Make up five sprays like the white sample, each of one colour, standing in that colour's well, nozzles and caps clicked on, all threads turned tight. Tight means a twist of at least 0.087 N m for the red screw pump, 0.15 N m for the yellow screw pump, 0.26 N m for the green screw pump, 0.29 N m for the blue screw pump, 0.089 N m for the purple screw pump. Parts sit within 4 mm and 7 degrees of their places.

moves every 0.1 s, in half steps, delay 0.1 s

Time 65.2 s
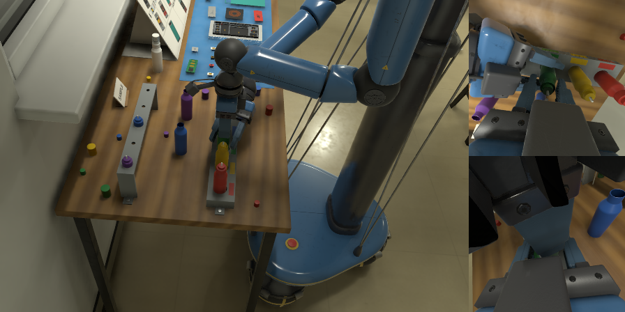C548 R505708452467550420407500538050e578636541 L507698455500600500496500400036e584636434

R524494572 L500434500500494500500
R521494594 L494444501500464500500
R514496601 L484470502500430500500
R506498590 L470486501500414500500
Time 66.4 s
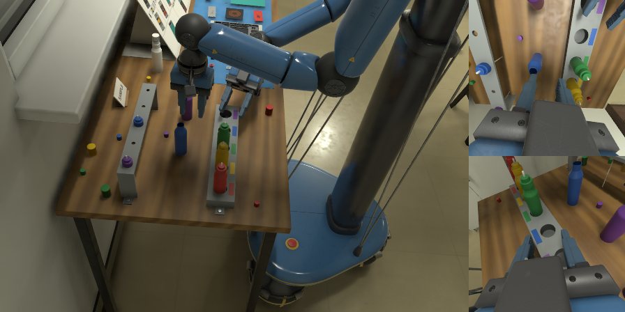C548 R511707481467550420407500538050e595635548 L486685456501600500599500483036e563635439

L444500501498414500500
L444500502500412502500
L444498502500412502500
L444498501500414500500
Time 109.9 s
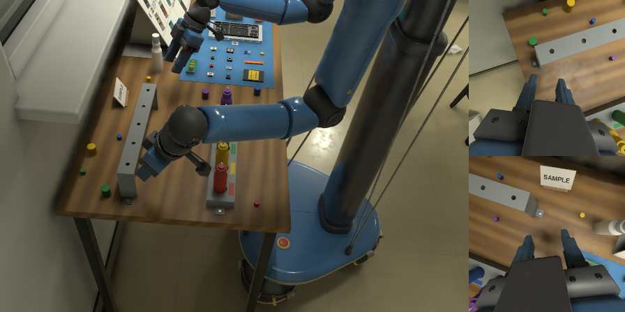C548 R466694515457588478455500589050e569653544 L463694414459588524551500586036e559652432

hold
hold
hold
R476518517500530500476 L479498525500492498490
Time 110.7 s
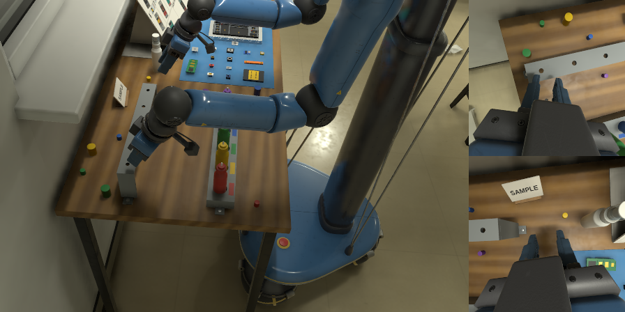C548 R458700521452588496492500600035e564653542 L455693423460590520542499591026e555652433

R443544547500586502500 L440502573499478492500
R453536542500574502500 L444510575499478492500
R466528534502558502500 L450520574497478490500
R480514520502534502500 L460532573497478490500
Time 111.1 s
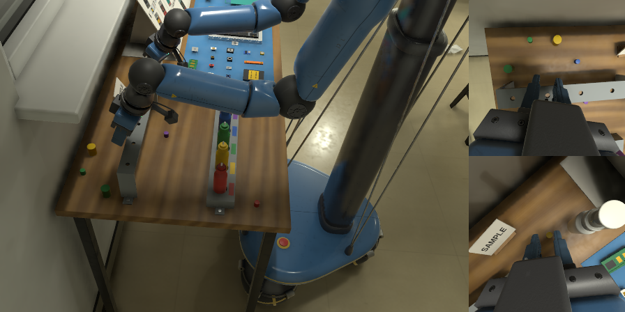C548 R445710532459587527556500583026e548650538 L441695441465593511524498597026e543650436

L470544574497480490500
L482552573497482488500
L490556568498484486500
L494552555499488488500
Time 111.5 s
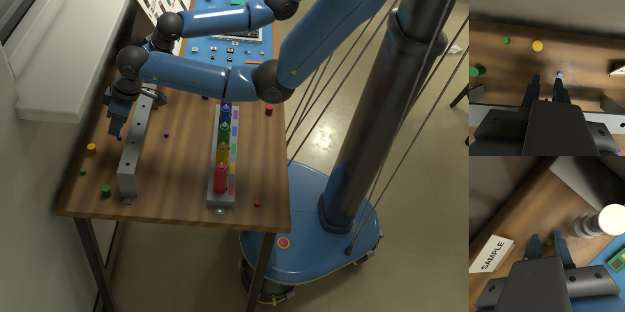C548 R443711534461586532564500577026e542648536 L435704456471596503510500599026e531645442

L497540541499492490500
L499522522499496494500
hold
hold
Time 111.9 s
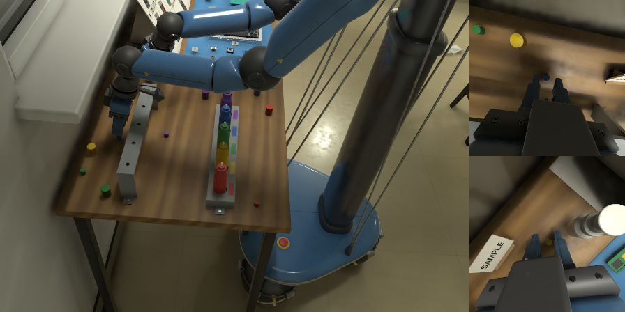C548 R443712534461586532563500577026e542648536 L434713465478598500503501600026e524641447

hold
hold
hold
hold
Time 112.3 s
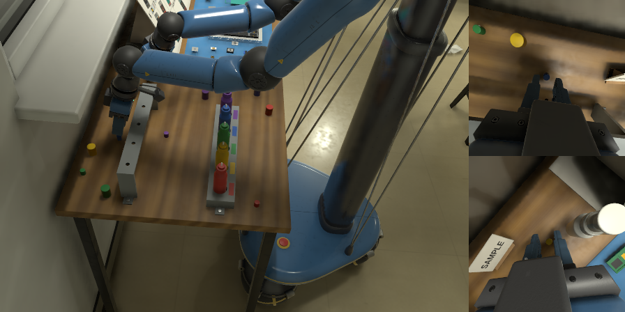C548 R444711534461586532563500577026e542648536 L434713465478598500503500600026e524641447

L500500498
hold
hold
L500498500
hold
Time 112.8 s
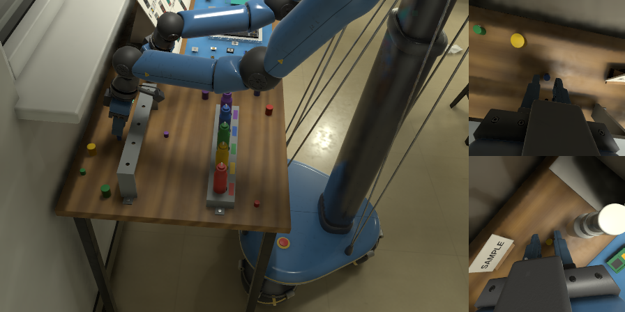C548 R443711534461586532563500577026e542648536 L434713465478598500503500600026e524641447

R500510500 L498504500
R500528500 L498514500
R498538500 L496522500
R498538500 L496526500
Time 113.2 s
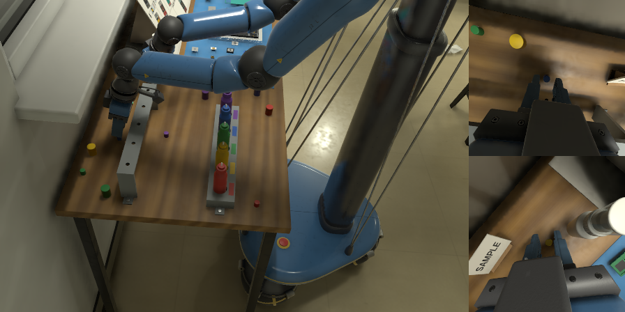C548 R444716534461587532563500577026e542648536 L434715465478598500503500600026e523641447

R500526500 L494526501
R502512500 L494524501
L496518500
hold
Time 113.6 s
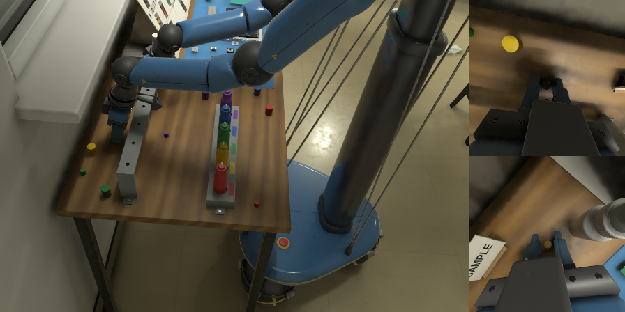C548 R443721534461586532564500577026e540647535 L433721465478598500503500600026e520638448

hold
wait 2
R500498500500500500474 L500500500500500500474
hold
hold
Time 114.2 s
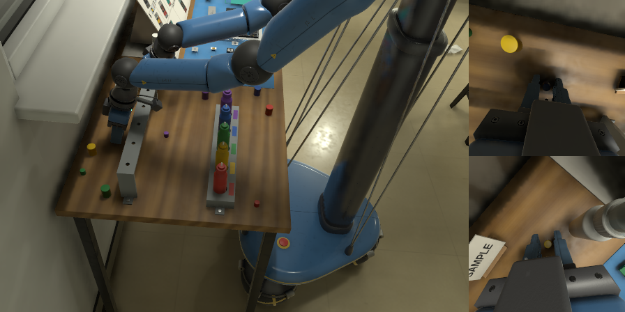C548 R443720534461586532563500577026e540647536 L432721465478598500503500600026e519638448

hold
hold
hold
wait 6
L504486500
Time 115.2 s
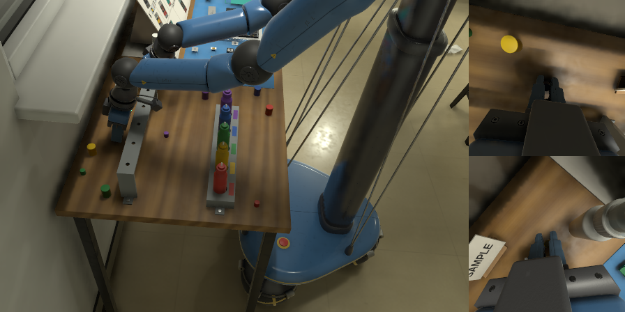C548 R443720534461586532563500577013e540647536 L432721465478598500503500600013e519638448

L508474501
L508472501
L508472499
L506470499
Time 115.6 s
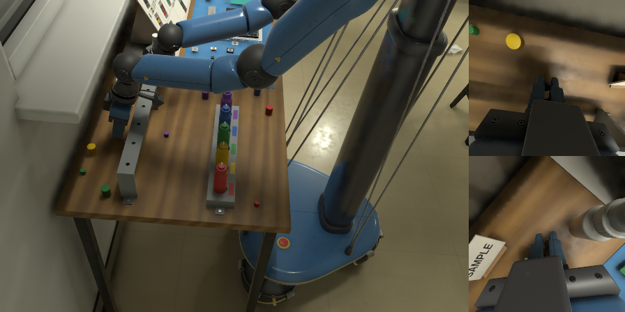C548 R443720534461586532563500577013e540647536 L434716465478598500503500600013e522640447

L506464501
L513444507500500504500
L521424510501500508500
L537422510501500508500
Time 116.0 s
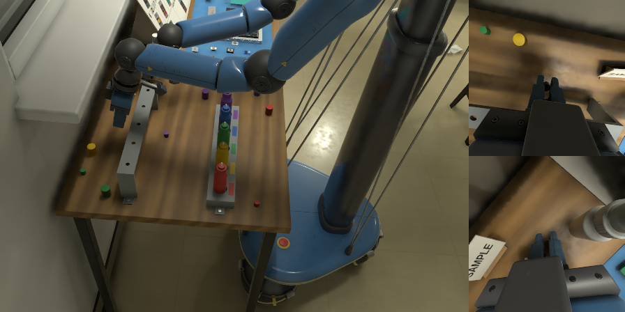C548 R443720534461586532563500577013e540647536 L436706466476597501503500600013e527643447

L552428512
L570442512
L586456512
L598470511500500498500
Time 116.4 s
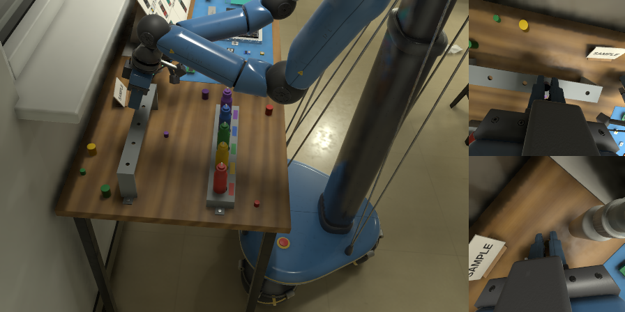C548 R443720534461586532563500577013e540647536 L449691468473596501503500600013e538648445

L604480510500500496500
L604488510
L604492510500500496500
L606492510499500494500
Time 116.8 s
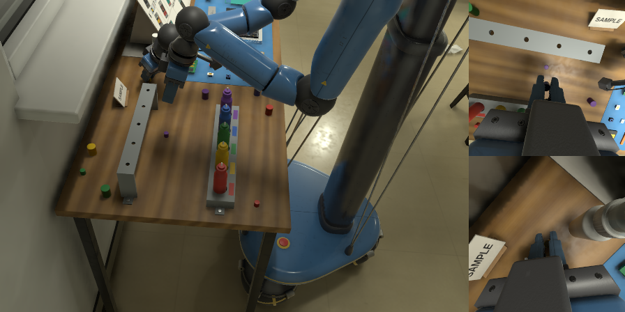C548 R443720534461586532563500577013e540647536 L469687470474596501504500600013e556653442

L606490510
L604488510502500496500
L600488509502500496500
L585492506500500496500
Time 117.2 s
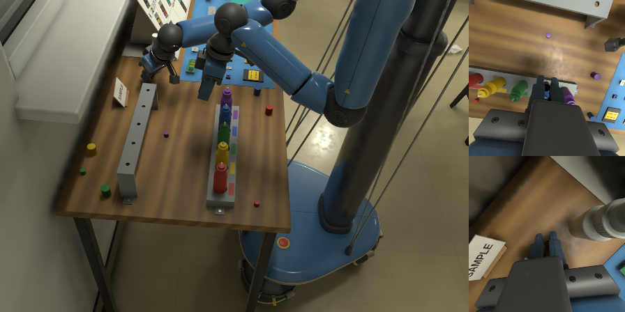C548 R443720534461586532563500577013e540647536 L494683472476597501504500600013e572654435

L565494507500500496500
L535498504
L510500501
hold
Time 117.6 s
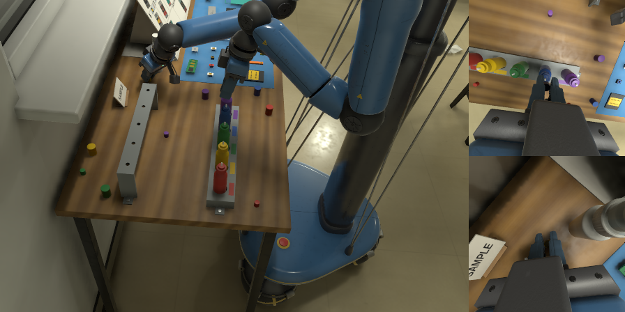C548 R443720534461586532563500577013e540647535 L506682472478598501504500600013e580653429

hold
hold
hold
hold
L500516500
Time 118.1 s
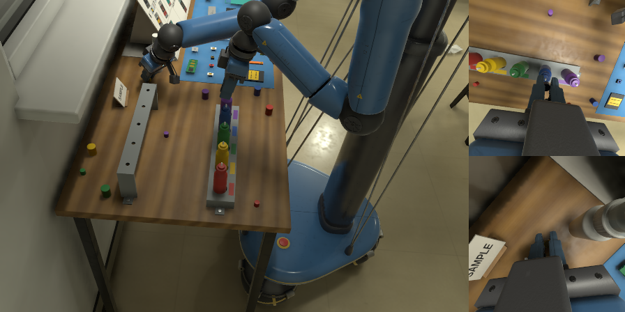C548 R443720534461586532563500577013e540647536 L506682472478598501504500600013e580653429

L500530498
L500528498
L500520500
L500520500
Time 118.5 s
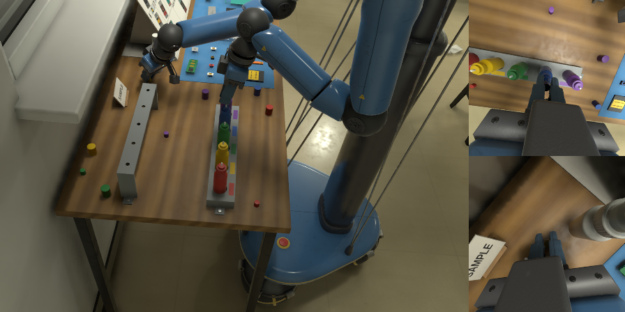C548 R443720534461586532563500577013e540647536 L506687472479598501503500600013e581652428

L500520500
L500520500
L500524500
L500520498
